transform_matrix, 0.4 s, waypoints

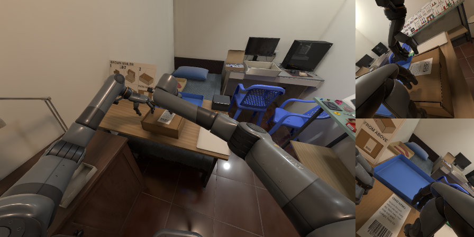R 680 83 134, -5 1 -100, 97 -23 -5, 44, tips 17 17 123, 26 77 125, 6 77 125, -15 77 121. L 666 245 110, 4 -11 -99, -32 94 -11, 56, tips 17 -11 123, 27 -83 125, 6 -83 125, -16 -84 121. Base. Head 5 42. Camera 134 6 555, 74 7 -67, 9 -100 0
right matrix: 0.232 0.972 -0.050 0.680 0.973 -0.232 0.006 0.083 -0.006 -0.050 -0.999 0.134; gripper: 0.044; thumb: 0.017 0.017 0.123; index: 0.026 0.077 0.125; middle: 0.006 0.077 0.125; ring: -0.015 0.077 0.121
left matrix: -0.947 -0.318 0.040 0.666 -0.320 0.941 -0.106 0.245 -0.004 -0.114 -0.994 0.110; gripper: 0.056; thumb: 0.017 -0.011 0.123; index: 0.027 -0.083 0.125; middle: 0.006 -0.083 0.125; ring: -0.016 -0.084 0.121
base: 0.000 0.000 0.000
head: 0.089 0.732

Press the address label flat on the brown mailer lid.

right matrix: 0.231 0.964 -0.134 0.698 0.973 -0.229 0.032 0.114 0.000 -0.138 -0.990 0.103; index: 0.027 0.077 0.125; middle: 0.006 0.078 0.125
left matrix: -0.948 -0.317 0.035 0.665 -0.319 0.943 -0.101 0.241 -0.001 -0.107 -0.994 0.087; thumb: 0.017 -0.010 0.123; ring: -0.016 -0.083 0.121
